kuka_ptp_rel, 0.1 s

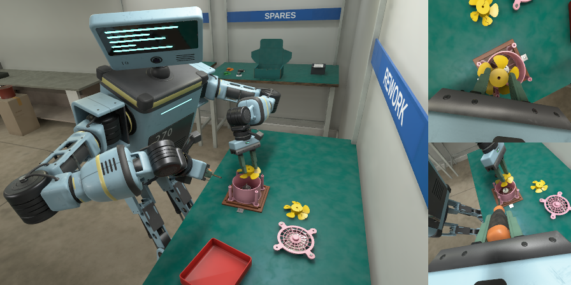R joints 103 68 -74 122 -55 64 -48, 393 -173 258, -6 74 -67, 100 9 0, 30. L joints 93 35 -78 128 -119 92 64, 412 85 128, 29 -13 -95, -43 -90 -1, 39. Torso joints 450. Base. Camera 853 -707 751, -53 69 -49, 81 58 -6

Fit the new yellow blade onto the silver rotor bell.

R: PTP_REL {A1 0.01, A2 -0.06, A3 -0.02, A4 0.04, A5 -0.06, A6 -0.03, A7 0.10}
R: GRIP(0.0)
L: PTP_REL {A1 -0.20, A2 -0.41, A3 -0.20, A4 -0.41, A5 -0.19, A6 -0.20, A7 -0.25}
L: GRIP(0.0)
